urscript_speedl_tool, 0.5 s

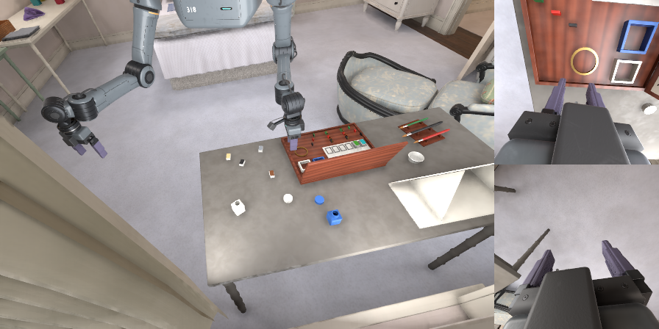R -682 622 649, 0 100 0, -97 0 23, 94. L 133 719 727, 5 100 1, 9 0 -100, 42. Base. Camera 789, -7 75 65, 100 9 0

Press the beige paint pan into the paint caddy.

speedl(in_tool([0.000, 0.000, 0.000, 0.00, 0.00, 0.00]), a=5) # right
rq_move(0) # right
speedl(in_tool([-0.230, -0.028, -0.015, -0.03, -0.02, 0.12]), a=5) # left
rq_move(142) # left
set_base([0.000, 0.000, 0.000])
